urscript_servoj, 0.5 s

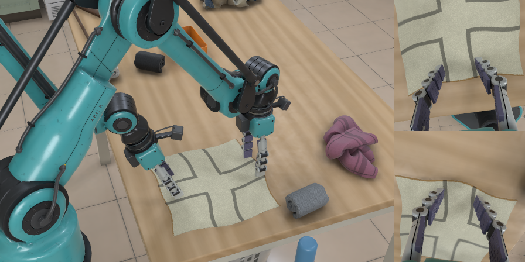R joints 23 46 142 0 90 21, 542 -399 38, 0 0 -100, -69 -72 0, 59. L joints -51 40 157 -3 67 8, 389 -250 41, 28 -27 -92, -69 -72 0, 60. Torso joints 181. Camera -363 -686 937, 68 33 -65, 43 -90 -1
servoj([0.4042, 0.8011, 2.4817, -0.0045, 1.5662, 0.3598]) # right
rq_move(124) # right
servoj([-0.8981, 0.7027, 2.7369, -0.0568, 1.1708, 0.1414]) # left
rq_move(123) # left
set_torso([0.181])

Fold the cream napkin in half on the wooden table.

servoj([0.4039, 0.8290, 2.5163, -0.0045, 1.5662, 0.3600]) # right
rq_move(125) # right
servoj([-0.8983, 0.7419, 2.7711, -0.0569, 1.1707, 0.1416]) # left
